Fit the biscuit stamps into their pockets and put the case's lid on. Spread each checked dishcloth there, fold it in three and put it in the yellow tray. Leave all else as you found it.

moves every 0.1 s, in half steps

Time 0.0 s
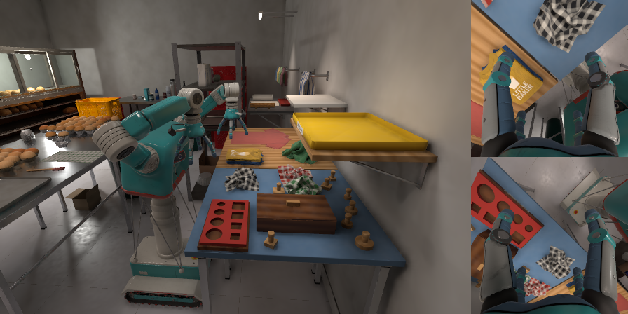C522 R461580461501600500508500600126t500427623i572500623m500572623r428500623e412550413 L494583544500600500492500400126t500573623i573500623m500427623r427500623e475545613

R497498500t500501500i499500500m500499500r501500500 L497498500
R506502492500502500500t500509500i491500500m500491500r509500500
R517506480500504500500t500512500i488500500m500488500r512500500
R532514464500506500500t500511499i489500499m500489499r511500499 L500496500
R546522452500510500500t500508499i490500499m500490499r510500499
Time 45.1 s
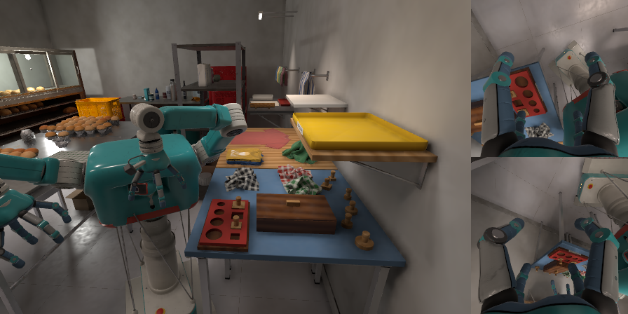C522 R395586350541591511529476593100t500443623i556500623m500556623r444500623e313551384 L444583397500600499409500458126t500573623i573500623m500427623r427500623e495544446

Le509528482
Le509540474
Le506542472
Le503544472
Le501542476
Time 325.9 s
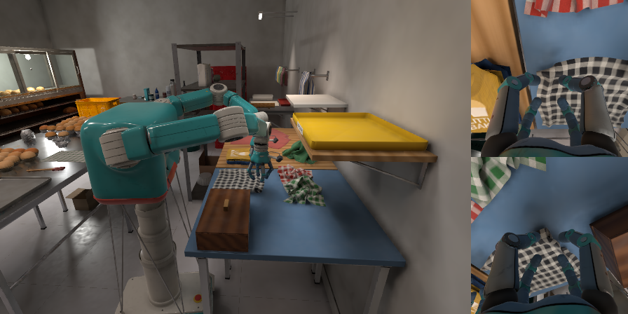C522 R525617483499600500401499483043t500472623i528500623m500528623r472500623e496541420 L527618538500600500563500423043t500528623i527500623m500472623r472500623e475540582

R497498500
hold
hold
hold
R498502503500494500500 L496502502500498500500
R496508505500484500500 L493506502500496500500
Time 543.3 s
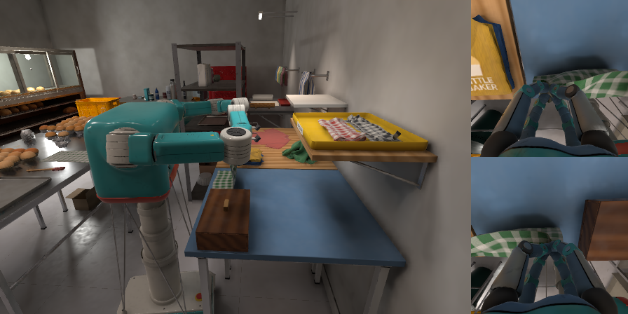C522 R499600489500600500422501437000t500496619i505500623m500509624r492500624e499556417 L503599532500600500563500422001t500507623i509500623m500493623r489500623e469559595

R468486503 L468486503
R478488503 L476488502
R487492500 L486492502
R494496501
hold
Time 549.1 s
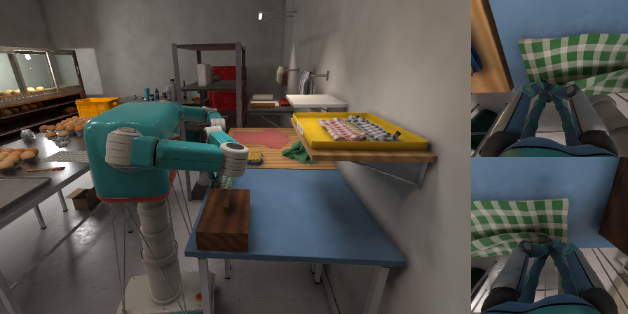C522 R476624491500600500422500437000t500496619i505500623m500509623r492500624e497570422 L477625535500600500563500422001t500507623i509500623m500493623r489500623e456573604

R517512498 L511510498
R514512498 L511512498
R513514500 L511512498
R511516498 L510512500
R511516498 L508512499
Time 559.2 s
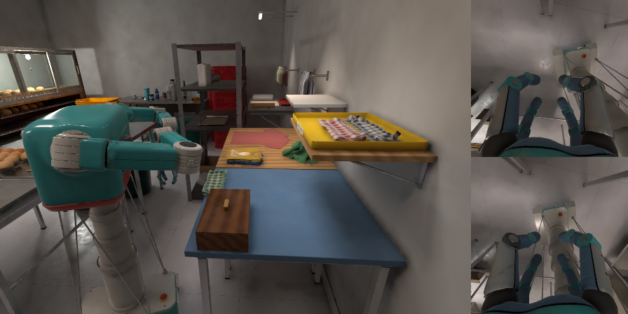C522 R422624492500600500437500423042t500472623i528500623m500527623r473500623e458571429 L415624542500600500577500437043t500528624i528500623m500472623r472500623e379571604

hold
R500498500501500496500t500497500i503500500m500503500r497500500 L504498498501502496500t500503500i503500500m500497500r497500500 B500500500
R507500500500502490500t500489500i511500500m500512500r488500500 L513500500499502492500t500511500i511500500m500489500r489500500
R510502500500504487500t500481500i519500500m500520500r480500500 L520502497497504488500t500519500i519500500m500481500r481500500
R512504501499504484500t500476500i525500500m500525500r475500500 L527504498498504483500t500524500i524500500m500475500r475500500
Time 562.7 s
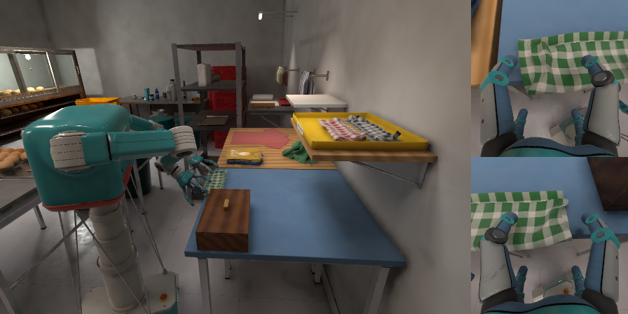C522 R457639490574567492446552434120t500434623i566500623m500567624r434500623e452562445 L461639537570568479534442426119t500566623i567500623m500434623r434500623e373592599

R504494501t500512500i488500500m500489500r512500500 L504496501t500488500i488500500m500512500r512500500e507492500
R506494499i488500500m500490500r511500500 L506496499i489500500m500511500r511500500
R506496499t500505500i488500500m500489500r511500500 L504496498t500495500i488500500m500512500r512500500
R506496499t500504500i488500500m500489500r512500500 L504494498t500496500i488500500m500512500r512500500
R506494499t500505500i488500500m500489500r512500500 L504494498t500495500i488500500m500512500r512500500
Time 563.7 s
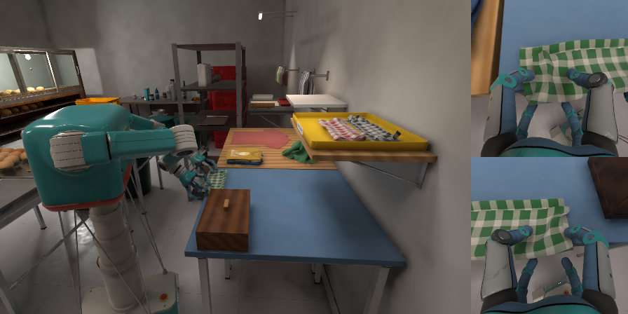C522 R461638490574567493446552434065t500460623i538500623m500538624r462500623e453561443 L464638537570568480535442426065t500540623i538500623m500462623r462500623e376591598

R506496499t500502500i499500500m500499500r501500500 L504494498t500498500i499500500m500501500r501500500
R506496499t500501500m500502500 L504494498t500499500
R506494499 L506494499
R504494501
R504496501 L504494501
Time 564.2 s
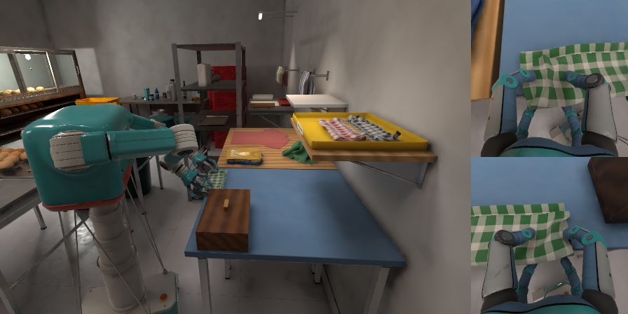C522 R463637490574567492446552434060t500463623i536500623m500536623r464500623e453560443 L466637537570568480535442426060t500537623i536500623m500464623r464500623e377591598

R506496499 L506494499
R506496499 L506496499
R503498500
R500502500 L500500500
R498504499 L498502499
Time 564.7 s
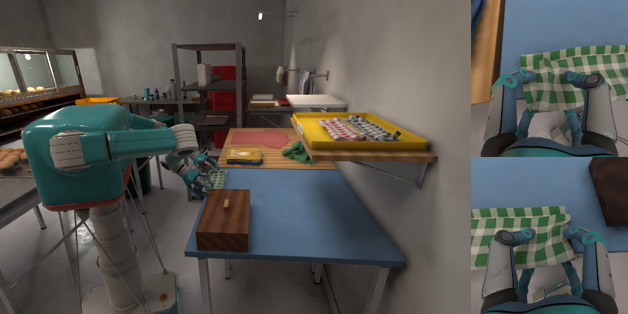C522 R464637491574567492446552434060t500463623i536500623m500537623r464500623e454560442 L467637537570568480535442426060t500537623i536500623m500463623r463500623e378590598

R498504499 L498504499
R497504500 L498504499
R497504500 L498502499
R500504500 L498502499
R500502500
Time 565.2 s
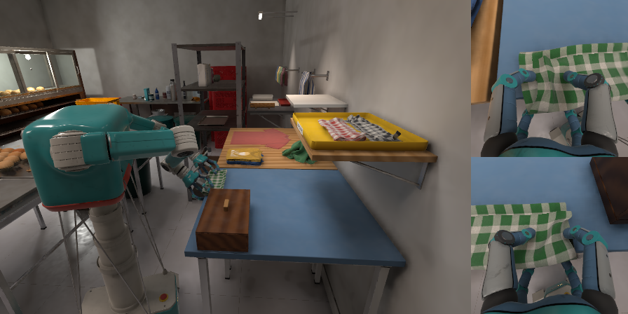C522 R464639491574567492446552434060t500463623i536500623m500537623r464500623e453561443 L467638537570568479535442426060t500537623i536500623m500463623r463500623e378591597

L499500502
R498498499
hold
hold
hold
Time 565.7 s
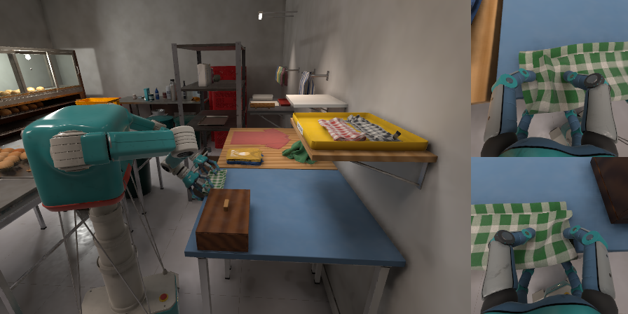C522 R464639491574567493446552434060t500463623i536500623m500537623r464500623e453562443 L467639537570568479534442426060t500537623i536500623m500463623r463500623e377592597

L498498499
R500500500
L498500499
L498502499
R497498500
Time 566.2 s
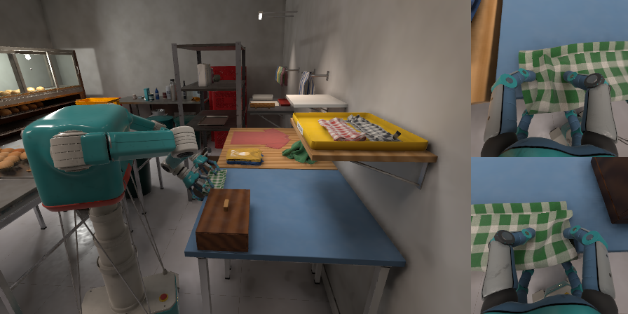C522 R464640491574567492446552434060t500463623i536500623m500537623r464500623e453562443 L467639537570568480534442426060t500537623i537500623m500463623r463500623e377592597

R497500500 L498500499
R498500499
R498500499
R496500499 L497500500
R493500500 L494500501
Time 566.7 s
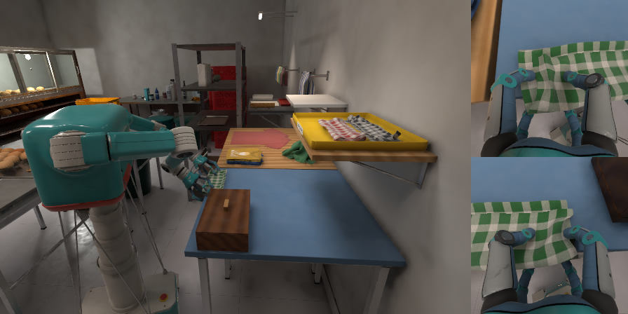C522 R464640491574567492446552434060t500463623i537500623m500537623r464500623e453562443 L467639537571568480534442426060t500537623i538500623m500463623r463500623e377592597

R492500501 L492500501
R492500501 L492500501i498500499
R492498501 L492500501i497500499
R490498500 L492500501
R490500500i499500500 L492500501i496500500
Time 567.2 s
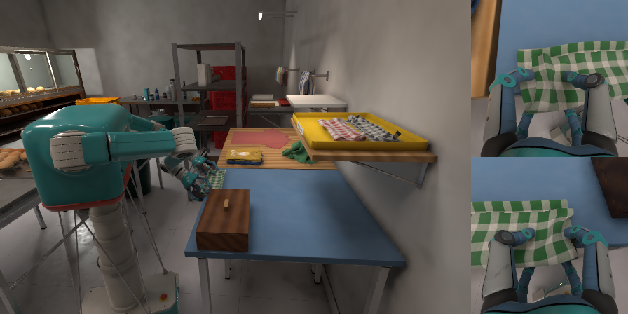C522 R462640491574567492446552434060t500463623i537500623m500537623r464500623e452563444 L465639537571568479534442426060t500537623i539500623m500463623r463500623e376592597

R493500500 L492500501
R496498499 Li495500500
Rt500501500i498500500
Li494500499
hold
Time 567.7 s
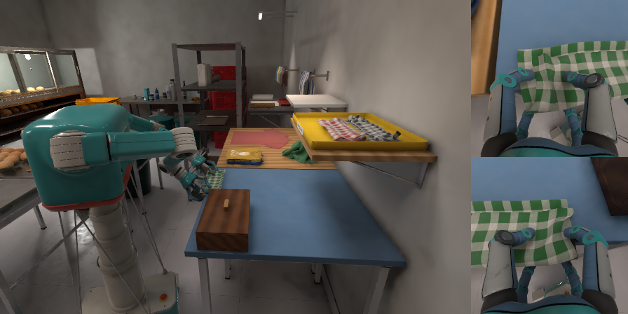C522 R461641491574567492446552434061t500463623i537500623m500537623r464500623e452563444 L464639537571568480534442426060t500537623i539500623m500463623r463500623e375592598

R499496502t500504500i495500500m500496500r505500500 L497498500t500496500i493500500m500504500r505500500
R500484500t500505500m500495500 L497488500t500495500i494500500m500505500
R500472500t500505500i495500500m500495500r505500500 L500476500t500495500i495500500m500505500r505500500
R506476499t500505500i494500500m500495500r505500500 L507476498500500500500t500495500i495500500m500505500r505500500
R510484497t500505500i495500500m500495500r505500500 L511484498t500495500i495500500m500505500r505500500
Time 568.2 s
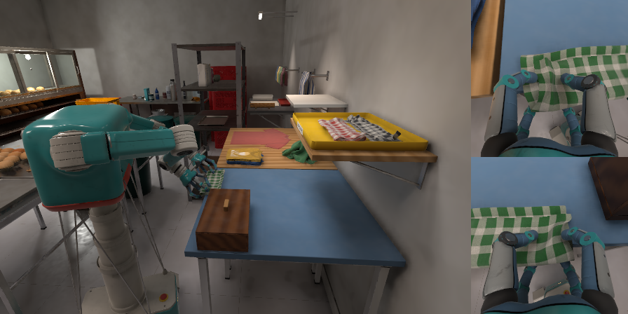C522 R461637491574567493446552434049t500469623i532500623m500531623r469500623e453560443 L465636537570568480535442426049t500531623i533500623m500469623r469500623e376591598

R508492496t500505500i495500500m500495500r506500500 Lt500495500i495500500m500505500r505500500
Rt500505500i494500500m500495500r506500500 Lt500495500i495500500m500505500r505500500
Rt500505500i494500500m500495500r506500500 L498496499t500496500i495500500m500505500r505500500
R496496499t500505500i494500500m500495500r506500500 L497496498t500496500i495500500m500505500r505500500
Rt500505500i494500500m500495500r506500500 L496496499t500496500i495500500m500505500r506500500
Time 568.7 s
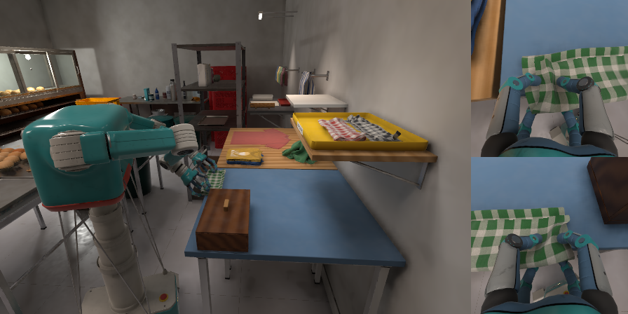C522 R462636490574567492446552434034t500477623i524500623m500524623r477500623e453560443 L466636537570568480535442426035t500524623i526500623m500476623r476500623e377590598

R494496501t500505500i494500500m500495500r506500500 L494496501t500496500i495500500m500506500r506500500
R494498501t500505500i494500500m500495500r506500500 Lt500495500i495500500m500506500r506500500
Rt500505500i494500500m500495500r506500500 L497498500t500495500i495500500m500506500r506500500
Rt500505500i494500500m500495500r506500500 Lt500495500i495500500m500506500r506500500
R497498498t500505500i494500500m500495500r506500500 L497498500t500495500i494500500m500506500r506500500
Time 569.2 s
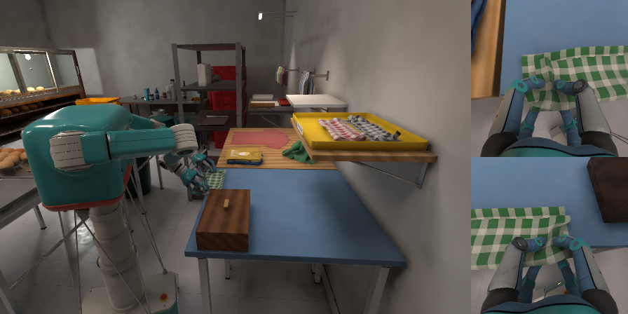C522 R462636491574567492446552434020t500484623i516500624m500517623r486500624e453560443 L465636537570568480535442426020t500516623i519500623m500484624r484500624e376590598

Rt500505500i494500499m500495500r506500499 Lt500495500i494500499m500506499r506500499
R497500500t500505500i493500499m500494500r507500499 L496498499t500495500i494500499m500506499r507500499
R497500500t500505500i494500500m500494500r507500500 Lt500495500i495500500m500506500r506500500
Rt500506499i494500499m500494499r507500499 L497500500t500495500i495500500m500506500r506500500
R497498498t500507499i492500499m500493499r510500500 Lt500494500i494500500m500508499r508500499
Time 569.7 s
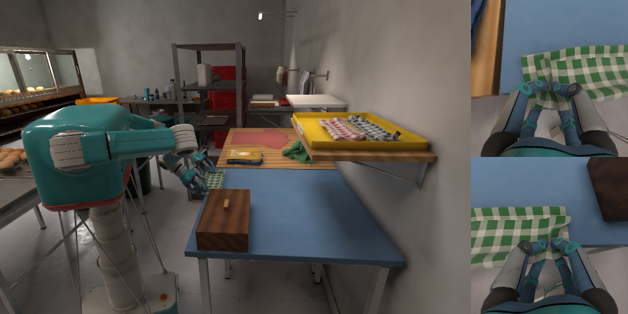C522 R461636491574567493446552434010t500489624i510500625m500512625r490500626e453560443 L465636537570568480534442426010t500511624i513500624m500488625r489500625e376591598

Rt500503499i490500501m500492499r509500500 Li493500499m500505498r511500500
Ri496500498m500491498r506500496 Lt500498498i492500498r510500499
Rm500488500 Lt500496498i494500498m500507497r507500496
Rt500510495i482500491m500482493r519500491 Lt500483490i479500487m500525485r527500483
Rt500521487i465500477m500469475r536500477 Lt500472481i465500472m500539469r541500466
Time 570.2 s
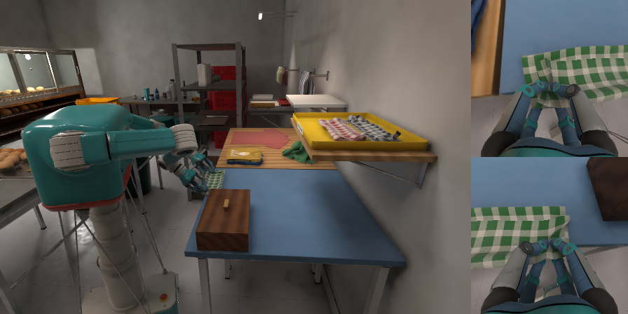C522 R461636490574567493446552434005t500491624i510500626m500509628r490500627e453560443 L464636537571568479534442426008t500510624i510500625m500488626r492500627e376591599

Rt500530477i453500459m500459455r548500459 L499502502t500466473i459500458m500545455r547500451
Rt500532473i451500451m500457450r549500450 Lt500467473
Rm500458453 Li460500460
Ri452500452r548500451
hold
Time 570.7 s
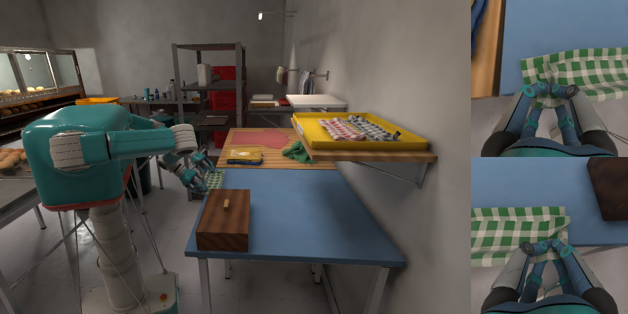C522 R461636491574567493446553434003t500492624i508500627m500508626r493500627e453560443 L465635537571567479534442426005t500508624i509500623m500491625r493500626e376591599

hold
hold
hold
Lr545500452
hold
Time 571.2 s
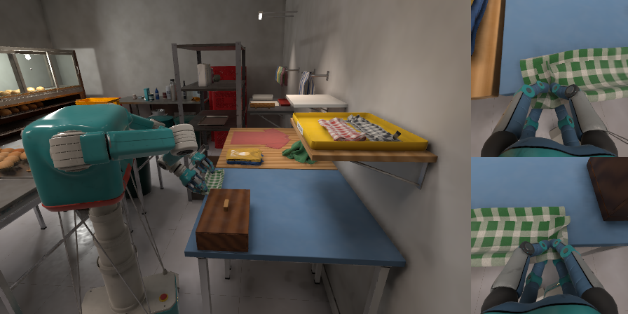C522 R461636491574567493446553434003t500492624i508500627m500508626r493500627e453560443 L465635537571567479534442426005t500509624i509500623m500491625r493500626e376591599

hold
R501496498 L498504503
R500490500 L498498503
R500482500500502497500 L498490503502498504500
R500474500 L497480500
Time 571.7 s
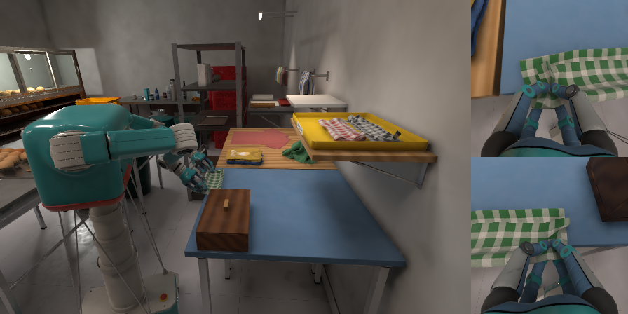C522 R461635491574567492446553435003t500492624i508500627m500508626r493500627e453559443 L464634537570568480535442426005t500509624i509500623m500491625r493500626e376590599

R500470500 L500472500
R500468500t500529477i454500458m500460459r546500457 L500470500502500501500
R503468500t500527480i457500464m500463465r543500463 L500470500
R504470498t500521486i464500474m500469475r536500474 L503472500
R503470500t500517490i470500481m500475481r530500481 L506470499
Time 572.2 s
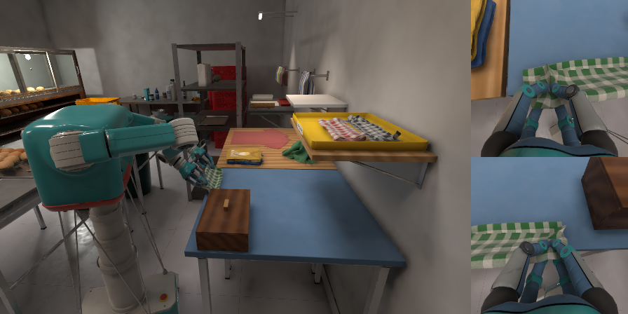C522 R462627491574566492446553435004t500492624i508500627m500509626r493500627e454554442 L465627537570569481535443426005t500509624i509500623m500491625r493500626e378586600

R503470500 L504470498
R504470498t500518489i469500481m500474481 L503470500e509478504
R504470498r531500480 L503470500
R503470500 L503472500
R503472500 L504472498
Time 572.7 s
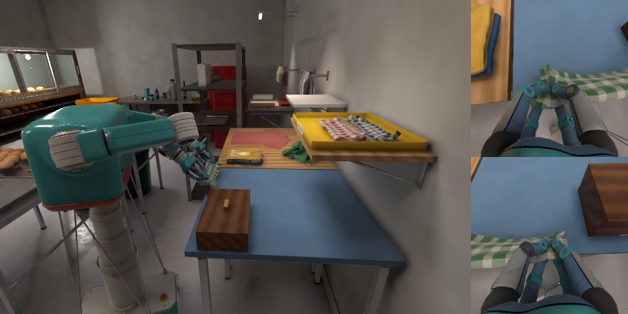C522 R463619491574566492446553435004t500491624i508500627m500509626r493500628e455549440 L466620537570569480535443426005t500509624i509500623m500491625r493500626e380581601

R503474500 L504474498
R501478498 L503478500
R500486500 L500486500
R500494500
hold
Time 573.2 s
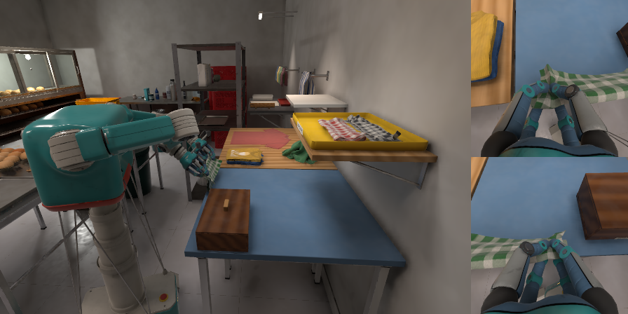C522 R464615491574566492446553435004t500491624i508500627m500509626r493500628e455546439 L467616537570569481535443426005t500509624i509500623m500491625r493500626e381579601

hold
hold
hold
hold
hold
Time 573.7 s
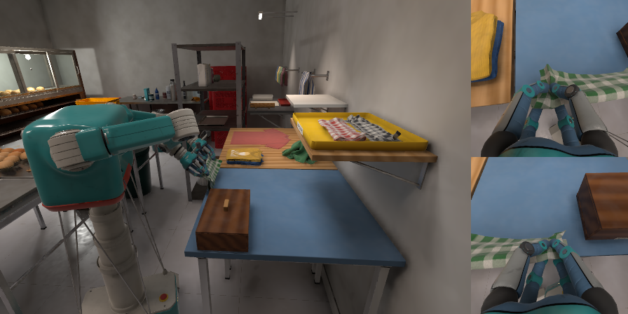C522 R464615491574566492446553435004t500491624i508500627m500509626r493500628e455546439 L467616537570569480535443426005t500509624i509500623m500491625r493500626e381579601

hold
hold
R502486494500498500500 L501486496500498500500
R508474489500496500500 L503474490501496498500
R515460484501494498500 L503460482500494497500
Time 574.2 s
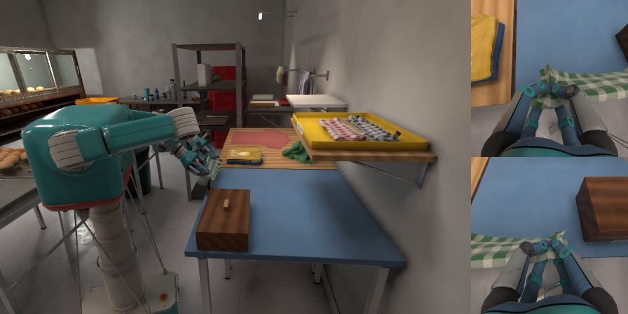C522 R465613490574566493447553434004t500491624i508500627m500509626r493500628e456544437 L467613536570569482536443426005t500509624i509500623m500491625r493500626e383579600

R517452480501492498500 L504452478500492497500
R517448478500492497500 L505448476500492497500
R517448478500492497500 L507446478500492497500
R519448479500492497500 L507446478501492496500
R519446479500490497500 L507446475501492496500
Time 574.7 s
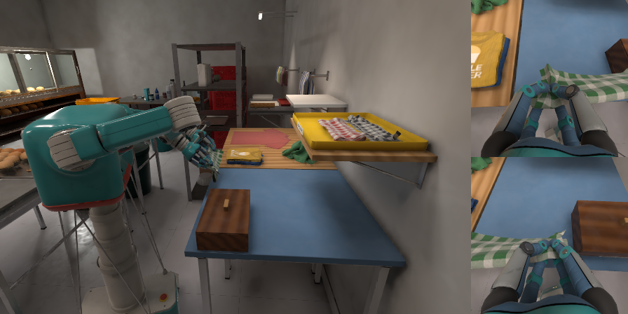C522 R470600484576565499453554430004t500491624i508500627m500509626r493500628e459534427 L469600530573567487540442429005t500509624i509500623m500491624r493500626e391575597

R519446479501490498500e501456456 L505446476500492497500
R520446477501492498500 L505446476500492497500e536476479
R520448477500492497500 L507448478500490497500e537472478
R520448477500492497500 L508448473500490497500
R521450476500490497500 L508450473501490496500
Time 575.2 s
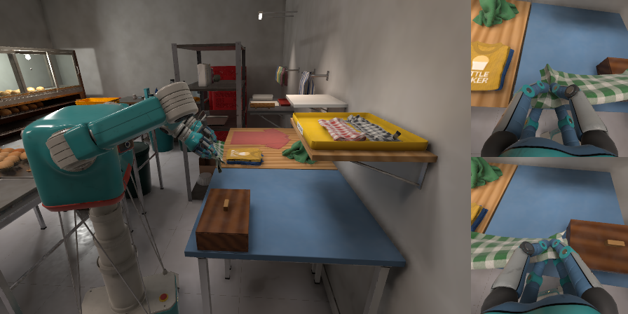C522 R476586478577563506460555427004t500491624i508500627m500509626r493500628e459523414 L471586523576565493544440433004t500509624i509500623m500491624r493500626e401569591

R524450475500490497500 L508450473501490496500
R523454473500488497500 L507452470501490496500
R525454471500488497500 L509454469501488496500
R525456471500488497500 L509456469501488496500
R526456472502488497500 L509454469501488496500
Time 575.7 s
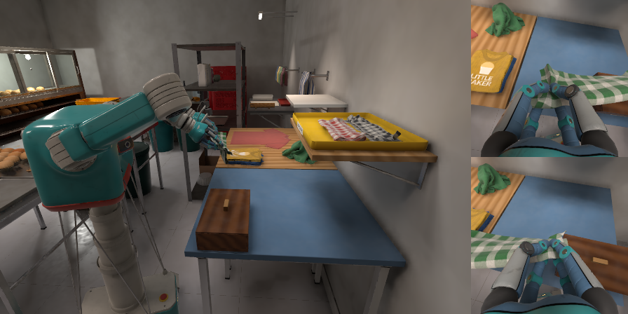C522 R483574471578561514470556423004t500491624i508500627m500509626r493500628e458517397 L474574515579561501548439437004t500508624i509500623m500491624r493500626e411563581

R526454472502488497500 L510454470499488494500
R526456472500488497500 L509456469499490494500
R520464477500492497500e484486455 L505464476500492497500e519468469
R513472482501494498500 L505472484500494497500e513470480
R506484492 L502484491e506480489
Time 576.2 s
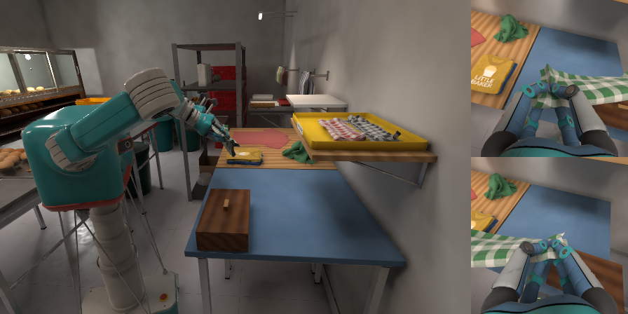C522 R489564465578559522479557421005t500491624i508500627m500509626r493500628e454514383 L477564509581559508551437442004t500508624i509500623m500491624r493500626e418554572

L498494496500498500500
hold
hold
hold
hold
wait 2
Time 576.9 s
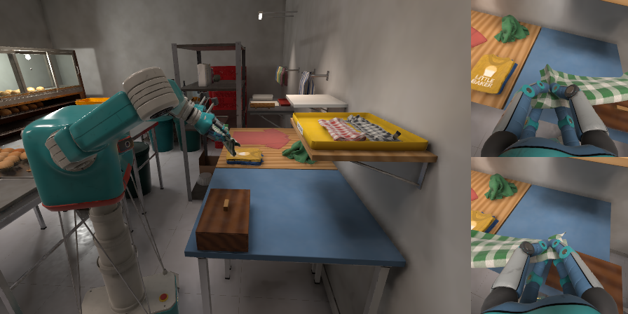C522 R490563465577559522479557421005t500491624i508500627m500509626r493500628e454514383 L477564508581559508552437442004t500508624i509500623m500491624r493500626e418553571

R498490499e507510498 L498490499
R498478499e513514492 L497478500e497480500
R498466499e515508494 L498464499e496464502
R496454499e514498495 L498454499e497456500
R496446499e511490496 L497446500e496450499
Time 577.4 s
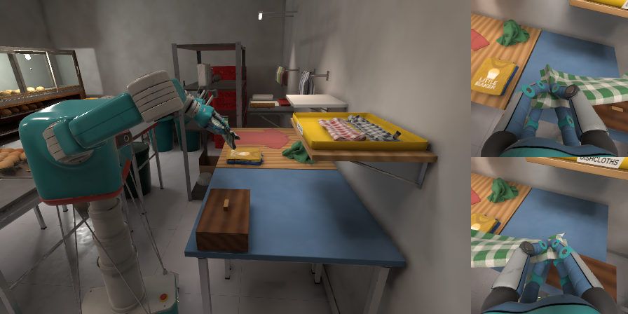C522 R490555464577559522479557421005t500491624i508500627m500509626r493500628e456515381 L477555508581559508552437442004t500508624i509500623m500491624r493500626e417546571

R497444500e508484496 L497446500e497448500
R498456499e506482499 L498454499e497456500
R498460499498498499500e506480499 L498460499e497462500
R499456502e504478501 L498456499e497458500
R499460502e504478501 L497460500e497460500
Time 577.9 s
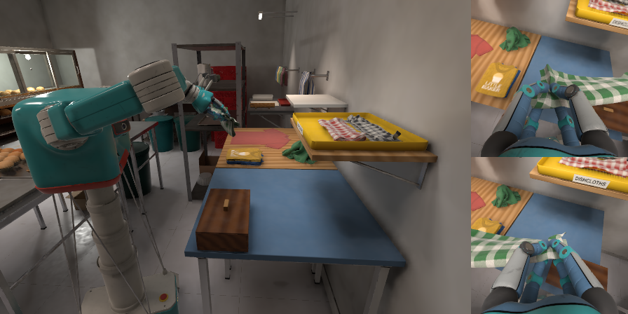C522 R490543465578559522480557420005t500491624i508500627m500509626r493500628e458509381 L477543508581559508552437442004t500508624i509500623m500491624r493500626e416533571

R497462500e504478501 L497462500e497464500
R498458499e504478501 L500458500e497462500
R498458499e504478501 L498458499e497460500
R498458499e504476501 L497458500e497460500
R497454500e504476501 L497454500e497456500
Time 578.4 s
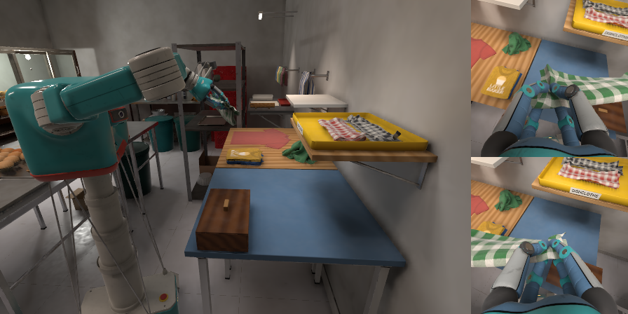C522 R490532464578559522479557420005t500491624i508500627m500509626r493500628e459503381 L477532508581559508552437442004t500508624i509500623m500491624r493500626e416522571

R497458500e504478501 L498458499e499458502
R498460499e504482501 L498460499e500462500
R498462499e506486502 L498462499e499464502
R497472500e506490502 L497472500e499468502
R497484500e506502502 L497486500e499484502
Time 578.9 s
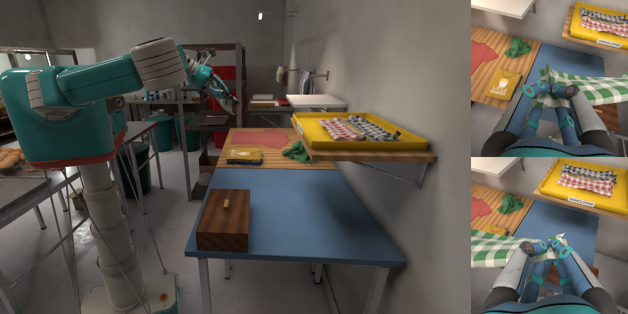C522 R490524465578559522479557420005t500491624i508500627m500509626r493500628e460498382 L477524508581559508552437442004t500508624i509500623m500491624r493500626e416512571

Re503508502
R498498499
hold
hold
hold
hold
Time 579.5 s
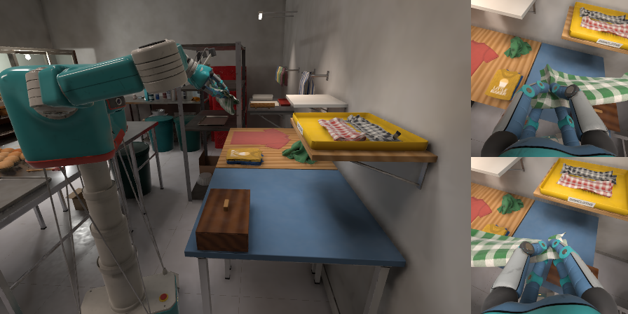C522 R490524464578559522480557420005t500491624i508500627m500509626r493500628e461499382 L477524508581559508552437442004t500508624i509500623m500491624r493500626e416512571

L498496499 B507500500
B522500500
B535500500
B541500500
B539500499
